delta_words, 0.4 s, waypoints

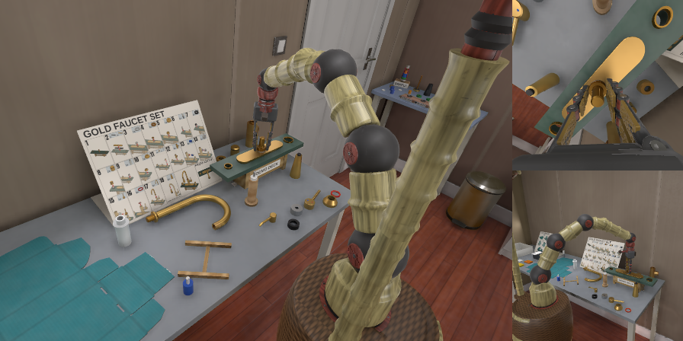R 86 672 1148, 0 100 0, -100 0 4, 35. Base. Camera 818, 5 57 82, 100 -9 0

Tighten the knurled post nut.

R away 1 cw 10 close 8 B500500500
